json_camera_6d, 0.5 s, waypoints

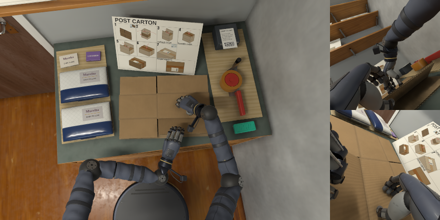R 100 -2 1241, -2 21 98, -75 -65 12, 40, tips 15 22 124, 21 77 125, 4 76 125, -12 77 122, -28 79 109. L 72 118 1161, 29 -63 72, -20 70 69, 47, tips 15 -16 124, 21 -78 125, 4 -77 125, -12 -78 122, -28 -80 109. Base. Camera 2034, 0 -23 -97
{"right": {"position": [0.100, -0.002, 1.241], "rotation": [-0.660, 0.732, -0.166, -0.751, -0.649, 0.122], "gripper": 0.040, "thumb": [0.015, 0.022, 0.124], "index": [0.021, 0.077, 0.125], "middle": [0.004, 0.076, 0.125], "ring": [-0.012, 0.077, 0.122], "little": [-0.028, 0.079, 0.109]}, "left": {"position": [0.072, 0.118, 1.161], "rotation": [0.934, 0.348, -0.076, -0.204, 0.697, 0.687], "gripper": 0.047, "thumb": [0.015, -0.016, 0.124], "index": [0.021, -0.078, 0.125], "middle": [0.004, -0.077, 0.125], "ring": [-0.012, -0.078, 0.122], "little": [-0.028, -0.080, 0.109]}, "base": [0.000, 0.000, 0.000]}

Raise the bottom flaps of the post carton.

{"right": {"position": [0.102, 0.005, 1.255], "rotation": [-0.651, 0.738, -0.178, -0.759, -0.634, 0.145], "gripper": 0.042, "thumb": [0.015, 0.019, 0.124], "index": [0.021, 0.075, 0.125], "middle": [0.004, 0.074, 0.125], "ring": [-0.012, 0.077, 0.122], "little": [-0.027, 0.079, 0.109]}, "left": {"position": [0.072, 0.098, 1.168], "rotation": [0.935, 0.348, -0.075, -0.204, 0.697, 0.688], "gripper": 0.047, "thumb": [0.015, -0.017, 0.124], "index": [0.021, -0.078, 0.125], "middle": [0.004, -0.078, 0.125], "ring": [-0.012, -0.079, 0.122], "little": [-0.028, -0.080, 0.109]}, "base": [0.000, 0.000, 0.000]}
